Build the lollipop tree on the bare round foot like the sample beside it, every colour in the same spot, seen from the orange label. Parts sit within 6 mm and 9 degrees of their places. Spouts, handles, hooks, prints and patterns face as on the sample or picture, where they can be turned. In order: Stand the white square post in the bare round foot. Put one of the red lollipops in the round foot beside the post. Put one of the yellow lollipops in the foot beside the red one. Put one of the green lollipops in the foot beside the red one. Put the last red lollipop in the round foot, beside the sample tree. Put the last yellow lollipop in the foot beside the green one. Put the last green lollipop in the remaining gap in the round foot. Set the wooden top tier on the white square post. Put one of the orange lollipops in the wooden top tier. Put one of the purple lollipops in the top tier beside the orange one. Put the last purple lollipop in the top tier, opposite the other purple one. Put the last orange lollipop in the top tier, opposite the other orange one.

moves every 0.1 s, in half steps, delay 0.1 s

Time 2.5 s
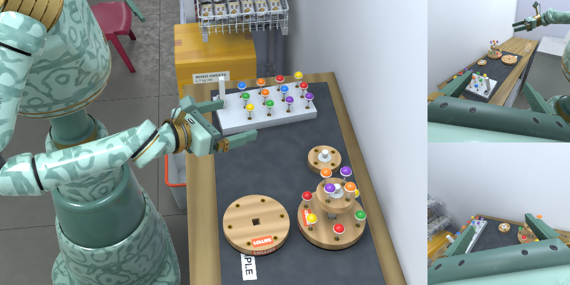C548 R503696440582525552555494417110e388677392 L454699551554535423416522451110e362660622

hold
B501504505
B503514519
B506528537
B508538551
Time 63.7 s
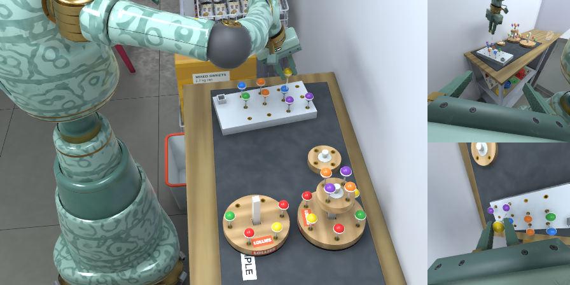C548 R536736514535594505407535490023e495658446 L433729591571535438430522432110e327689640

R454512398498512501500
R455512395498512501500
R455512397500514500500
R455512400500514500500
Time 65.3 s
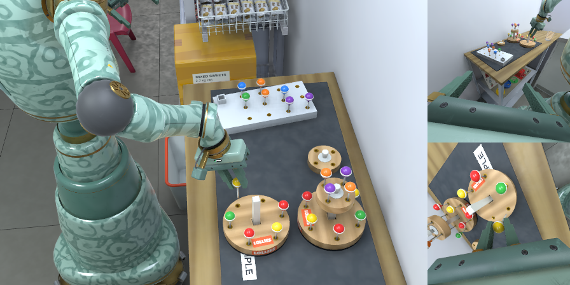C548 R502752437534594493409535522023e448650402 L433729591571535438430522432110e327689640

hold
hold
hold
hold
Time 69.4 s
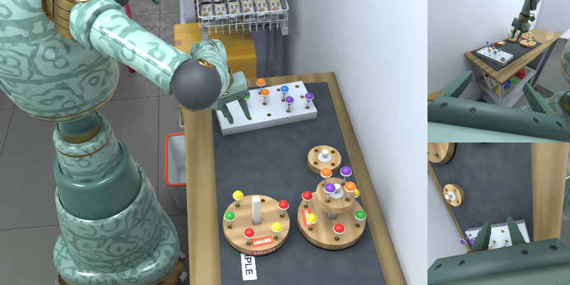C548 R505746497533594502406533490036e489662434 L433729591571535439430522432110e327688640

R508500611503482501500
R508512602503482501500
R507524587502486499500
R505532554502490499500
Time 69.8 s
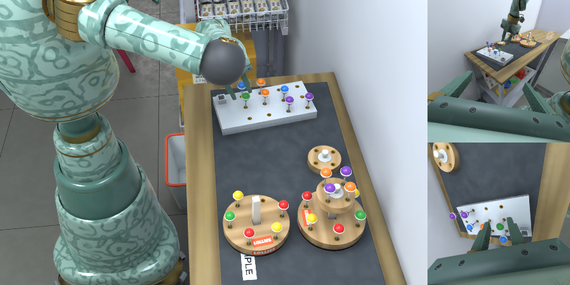C548 R507748520531595507408532478036e497666453 L433729591571535439430522432110e327688640

R505532522
R504520503
hold
R499500498
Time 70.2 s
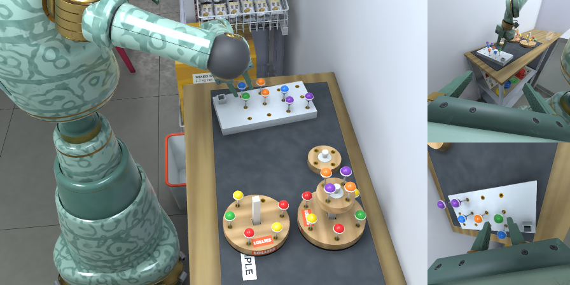C548 R508753525532594509409533475036e497669456 L433729591571535438430522432110e327689640

hold
hold
hold
hold
R503508501
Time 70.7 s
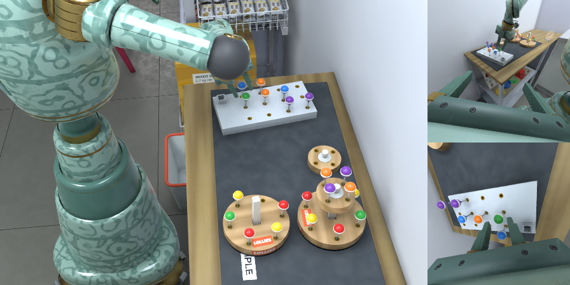C548 R508753525532594509409533475036e497669456 L433729591571535438430522432110e327689640

R507520501
R509526500
R509528500
R507522501
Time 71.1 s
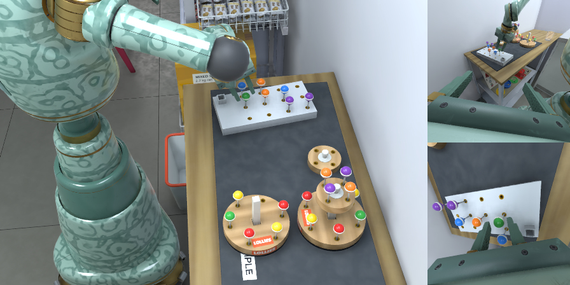C548 R510758525532594509409533476036e497672457 L433729591571535438430522432110e327689640

R504518500
hold
R500502500
hold
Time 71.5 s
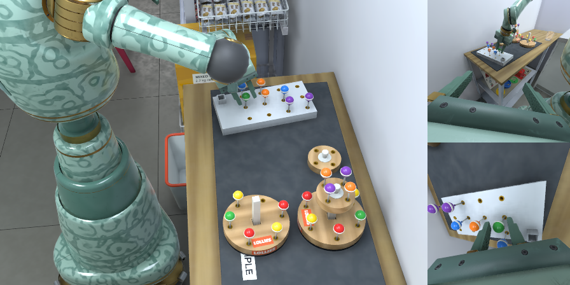C548 R511761525532594509409533475036e497673458 L433729591571535438430522432110e327689640

hold
R500500500500500500483
hold
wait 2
R500490500
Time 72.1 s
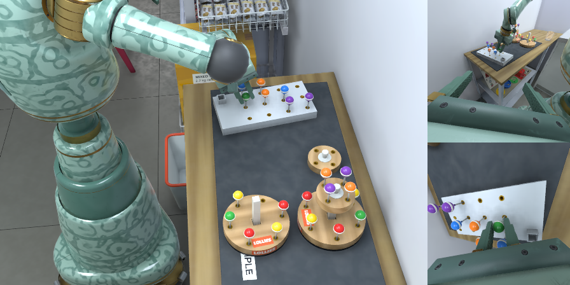C548 R511761525532594509409533475023e497673458 L433729591571535438430522432110e327689640

R500472500
R501456493e504470487
R501450481500502500500
R505454453498506501500
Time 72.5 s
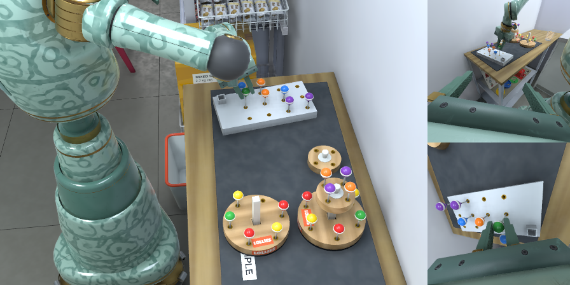C548 R511753523532594509409533476023e497668455 L433729591571535438430522432110e327689640

R506466420498512501500
R508476399500514500500
R508486390500514500500
R510492389500516500500
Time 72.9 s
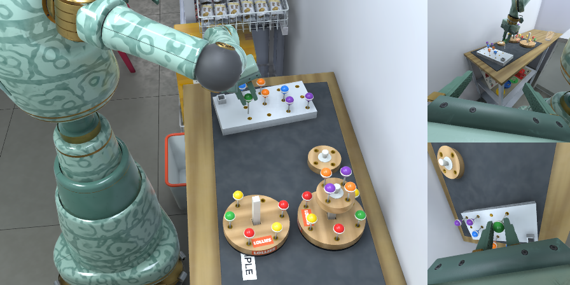C548 R512747504532595506407533484023e490663436 L433729591571535438430522432110e327689640

R510496389500516500500
R509496387500516500500
R509494387498514501500
R510494389498514501500
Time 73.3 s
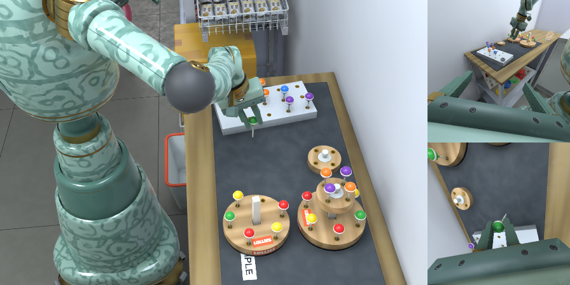C548 R514746480532595502405532495023e477658419 L433729591571535438430522432110e327689640

R512496388500516500500
R509498387500516500500
R509498387499516498500
R507506393499514498500e447486467
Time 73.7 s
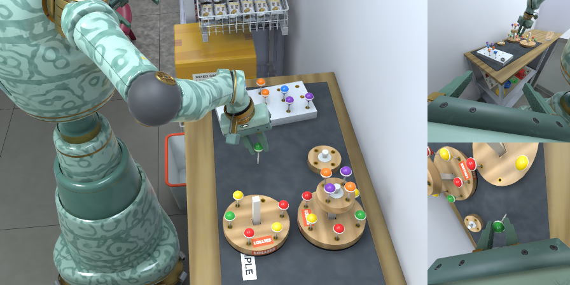C548 R516746456532595499406532506023e463653409 L433729591571535438430522432110e327689640

R508520403498512501500e461494477
R508530428498510501500
R503532462
R501526488
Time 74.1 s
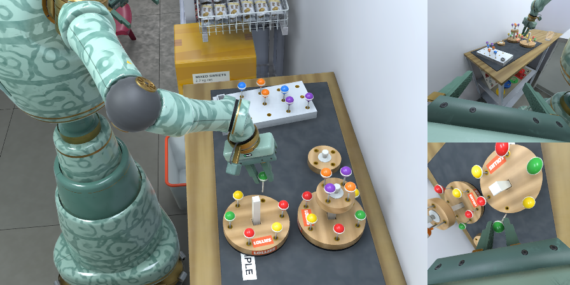C548 R517752440532595496406532512023e458653406 L433729591571535438430522432110e327689640

R499512498500500500500
hold
hold
hold
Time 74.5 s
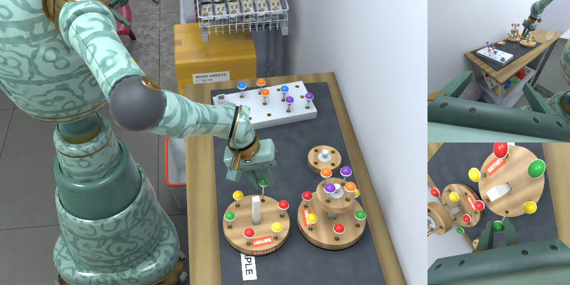C548 R517753440532595496406532512023e459653407 L433729591571535438430522432110e327689640

hold
R499506498
R498514496
R499518498
R500518500497500499500
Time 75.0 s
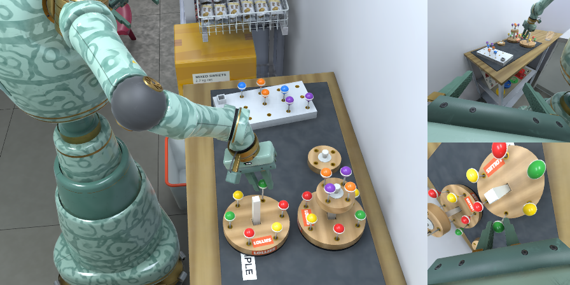C548 R517756440532595496406532512023e460653407 L433729591571535438430522432110e327689640

R499518503
R499518503496500500500
R499518503
R498516501497500499500
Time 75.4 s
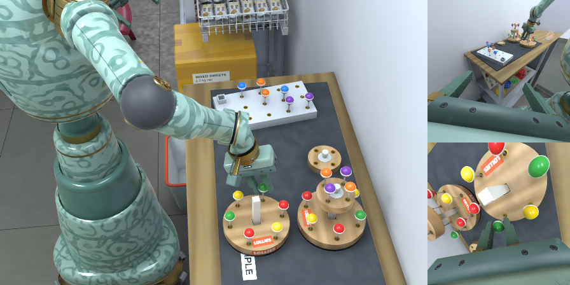C548 R517760440532594493406533512023e464655409 L433729591571535438430522432110e327689640

R500510500
hold
hold
R500500500500500500513
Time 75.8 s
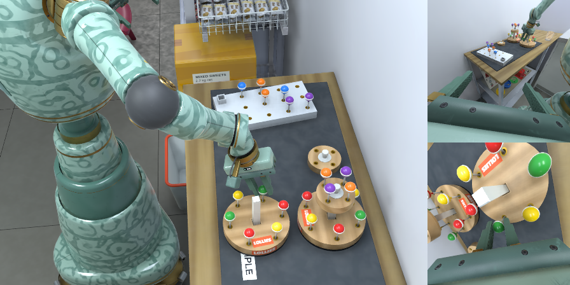C548 R517761440533594493406533511023e465656410 L433729591571535438430522432110e327689640

hold
hold
hold
R498496501
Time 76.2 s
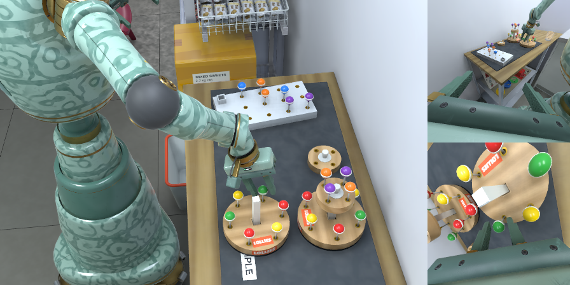C548 R517761440533594493406533511036e465656410 L433729591571535438430522432110e327689640

R494480501
R491462505
R501454511496492502500
R516454519493484504500
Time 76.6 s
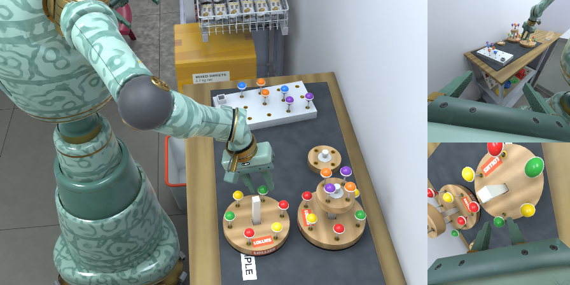C548 R516754441532594493406533509036e461654408 L433729591571535438430522432110e327689640

R533466528488474504500
R545480535487468505500
R549490538487466505500
R549494538487466505500
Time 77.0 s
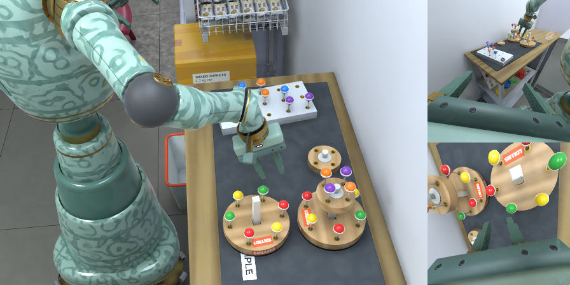C548 R525749448531595491406529486036e467655411 L433729591571535438430522432110e327689640

R549496538487464505500
R551498537487464505500
R551500537486466503500e545510540
R549500538486466503500e544506542
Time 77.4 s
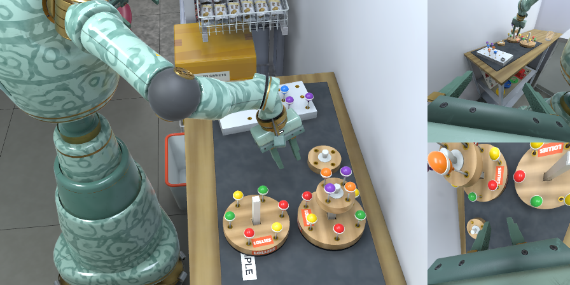C548 R536749456530595489412523459036e476658419 L433729591571535438430522432110e327689640

R549500538486466503500e544506545
R549502538487464505500
R549502538487464505500
R548502536487466505500
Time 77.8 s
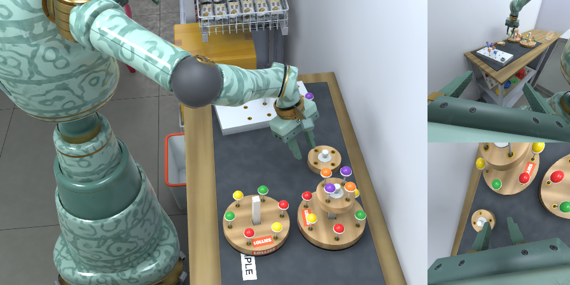C548 R546749464530595487425515435036e485660429 L433729591571535438430522432110e327689640

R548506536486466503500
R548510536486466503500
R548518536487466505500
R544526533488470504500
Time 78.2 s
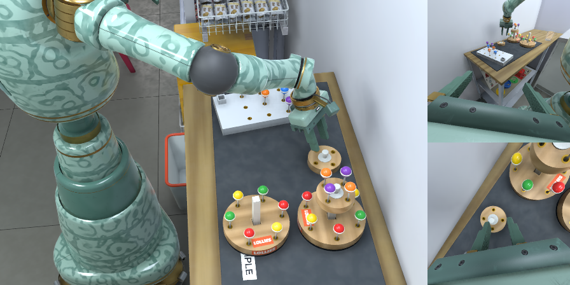C548 R557752472530594485444505418036e492663441 L433729591571535439430522432110e327689640

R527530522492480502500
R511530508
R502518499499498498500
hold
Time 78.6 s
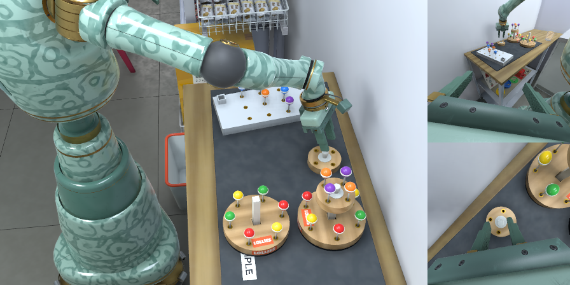C548 R561757475530594484451501413036e495667448 L433729591571535438430522432110e327689640

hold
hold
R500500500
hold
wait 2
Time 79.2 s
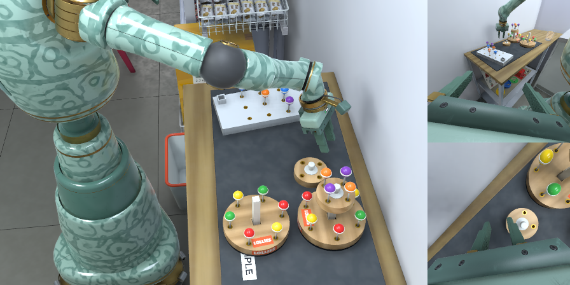C548 R561758475531594484451501413036e495667448 L433729591571535438430522432110e327689640

R487498489500498500500
R475498474
R465498462500496500500
R458500459501494502500
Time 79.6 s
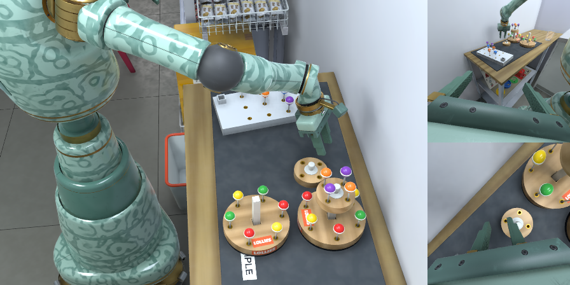C548 R556757470531594484453501412036e492666441 L433729591571535438430522432110e327689640

R464500465
R475500477501498502500
R487500489
hold
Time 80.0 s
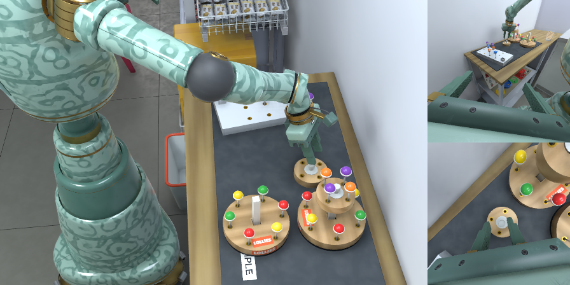C548 R551758465531594486455501411036e489664435 L433729591571535438430522432110e327689640

hold
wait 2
R499512498
R499526498e507506514
R499534498499498498500
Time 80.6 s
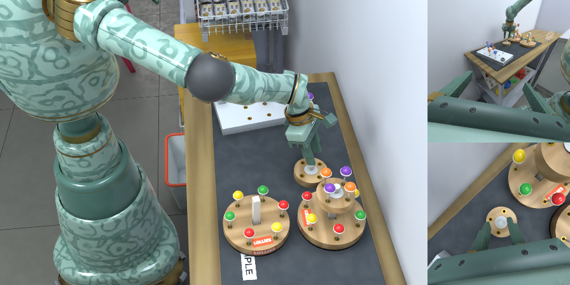C548 R551760464530594485455501411036e489665436 L433729591571535438430522432110e327688640

R500532500499498498500
R496530497
R499524498
hold
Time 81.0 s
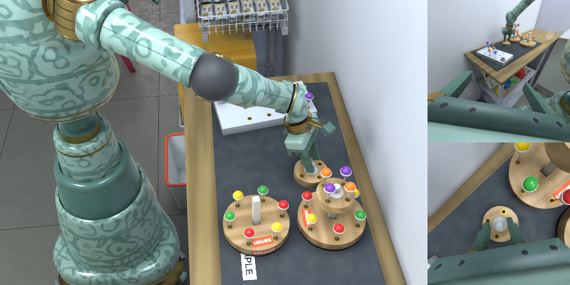C548 R550766464531594485455501410036e490668439 L433729591571535438430522432110e327689640

R500504500
hold
hold
R498498501500500500464
hold
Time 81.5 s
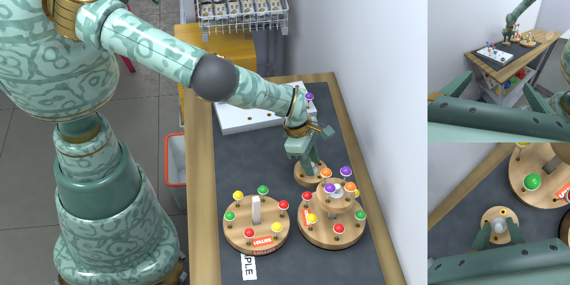C548 R551768464531594485455501410034e491668439 L433729591571535438430522432110e327689640

hold
hold
R499496498
R499480498
R498460496
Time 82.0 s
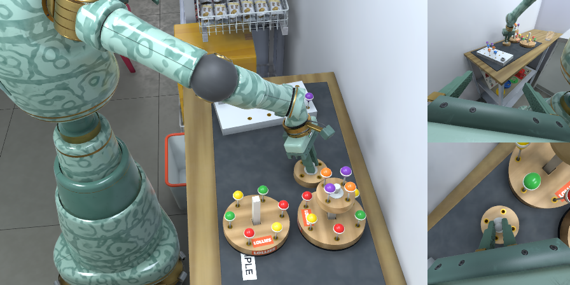C548 R550767464531594485455501410015e490667438 L433729591571535438430522432110e327689640

R489436488500496500500
R475420474500494500500
R461418459500490500500
R447428446501486502500
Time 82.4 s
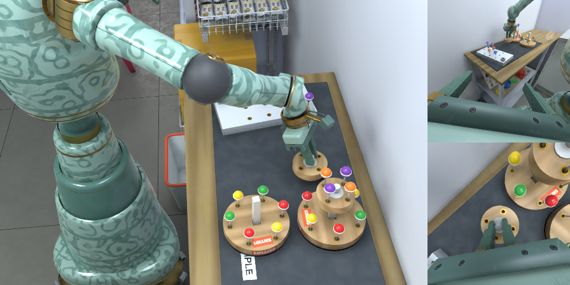C548 R547753460532594486458501409015e483660426 L433729591571535438430522432110e327689640

R439438435501482502500
R435448430500482500500
R432454429500482500500
R431456428498482501500e401480439
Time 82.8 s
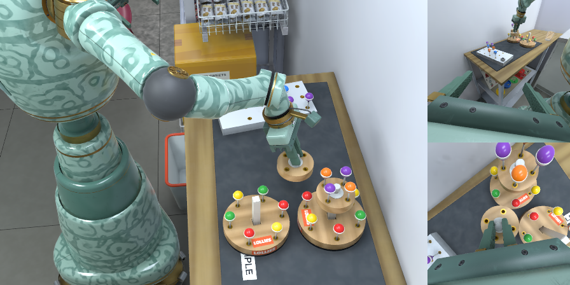C548 R534741447534594491470501405015e464653410 L433729591571535438430522432110e327689640

R430458426499480503500e391484446
R431464428501480502500
R435476430500482500500
R440492437500484500500
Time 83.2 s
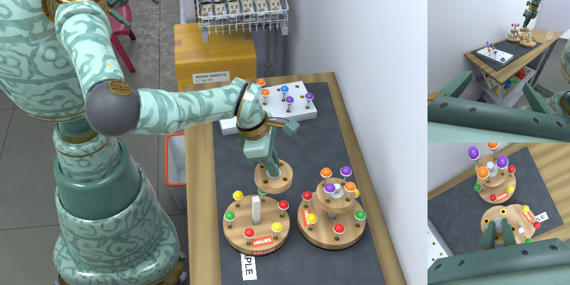C548 R519733432534594495484501401015e442649400 L433729591571535438430522432110e327688640

R462510461e450498490
R485524483500496500500
R498518496
hold
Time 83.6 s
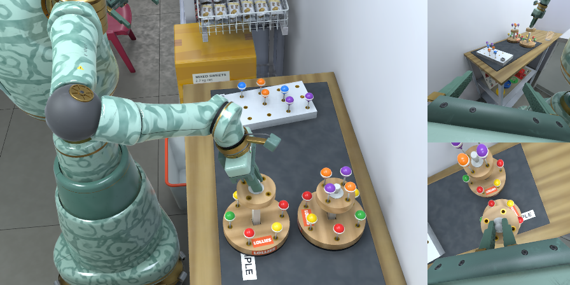C548 R512735425535594497490501400015e436649399 L433729591571535438430522432110e327688640

hold
hold
R500500500
hold
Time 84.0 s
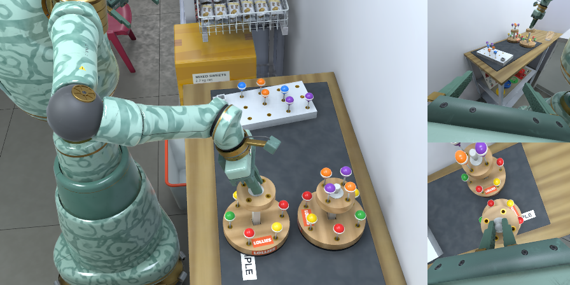C548 R512736425535594497490501400015e436649399 L433729591571535438430522432110e327688640

hold
hold
R499506503
R499512503
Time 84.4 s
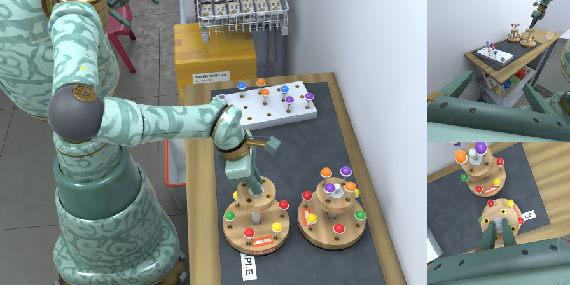C548 R512736425534594497490501400015e436650399 L433729591571535438430522432110e327688640

R501514502
R500514500
R500514500
R500514500
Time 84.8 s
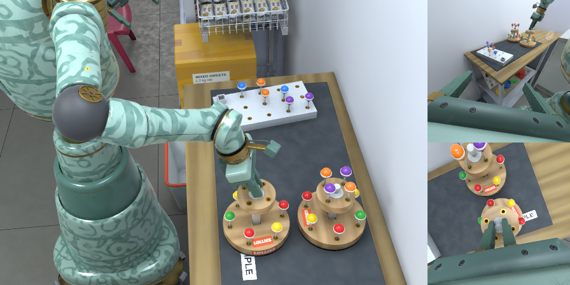C548 R512740425534594497490501400015e438650399 L433729591571535438430522432110e327688640

R500516500
R500518500
R500520500
R500520500
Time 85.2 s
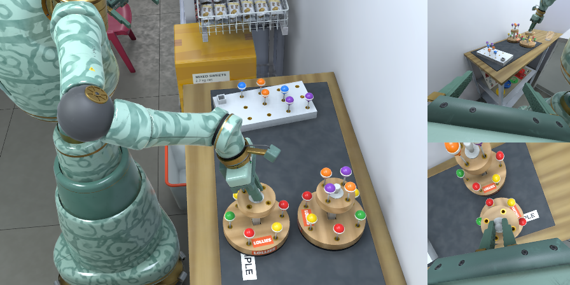C548 R512743425534594497490500400015e440651400 L433729591571535438430522432110e327688640

R500518500
R500526500e513510502
R502532499e513516504
R501538497
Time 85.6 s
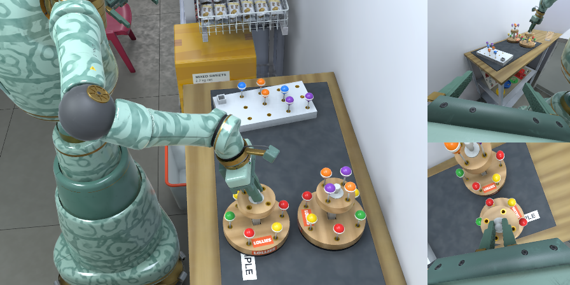C548 R512744425536593496490500400016e440652400 L432729591571534438430522432110e327688640

R498540496
hold
R500540496
hold
R500538496
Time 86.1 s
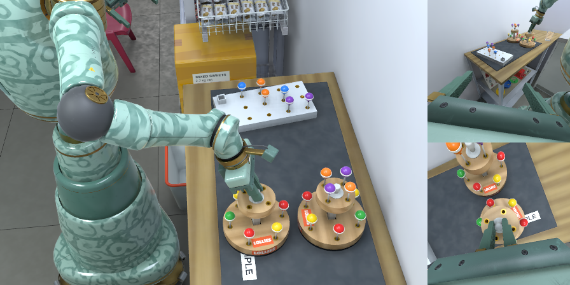C548 R512744426537593496490500400015e440652400 L432729592571534438430522432110e327689640

R500528496
R498518496
R498510496
R496502497
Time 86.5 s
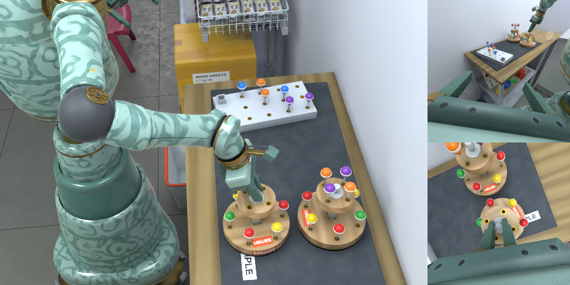C548 R513744425536593497490501400015e440652400 L433729591571535438430522432110e327689640

R496500497
hold
hold
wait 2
R500508500
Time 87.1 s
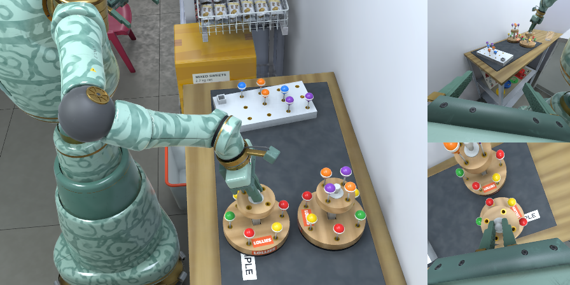C548 R512743425535594497490501400015e439651400 L433729591571535438430522432110e327689640

R500518500
R500526500
R499534498
R500540496
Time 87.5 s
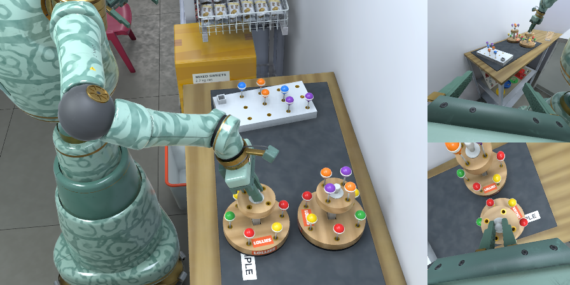C548 R512744426537593496490500400015e440651400 L432729591571534438430522432110e327689640

R500546496
R500548496
hold
hold
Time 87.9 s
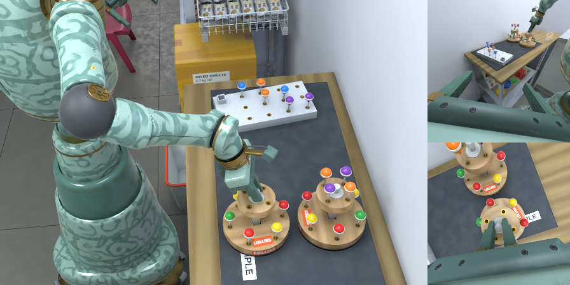C548 R512744426537593496490500400016e441651400 L432729592571534438430522432110e327689640

hold
R499532494e513508502
R499520494e505508502
R500510496
R498502496
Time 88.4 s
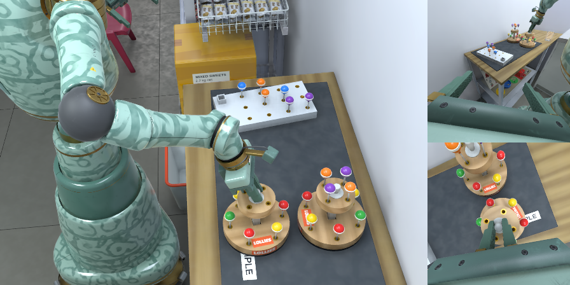C548 R513744425536593497490501400016e440652400 L433729591571535438430522432110e327689640

R497500499
hold
hold
hold
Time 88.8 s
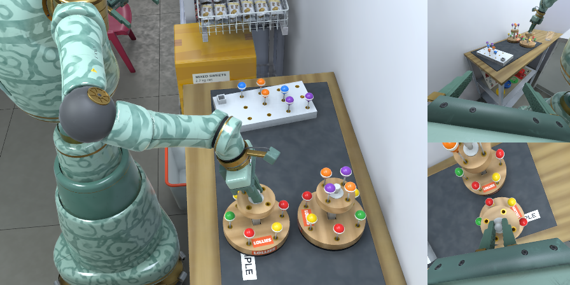C548 R512744425535594497490501400016e440651400 L433729591571535438430522432110e327688640

hold
R500502500499500503520
hold
hold
hold
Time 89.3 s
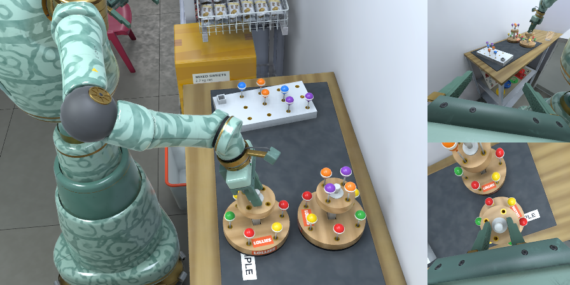C548 R512744425534594497490500400036e440651400 L433729591571535438430522432110e327688640

R500488500
R500472500
R501458511502504499500
R502454530504510500500e490500498
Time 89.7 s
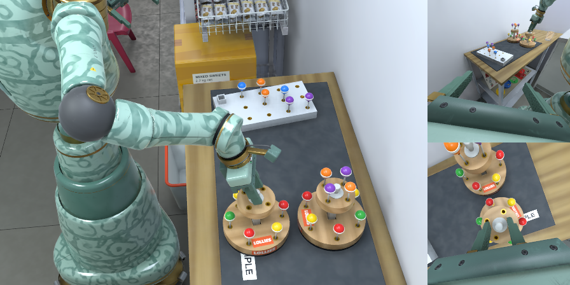C548 R512740425534594497490500401036e438650400 L433729591571535438430522432110e327689640

R504464556507520501500
R507482582512528501500
R509498599514532502500
R507508605514534502500
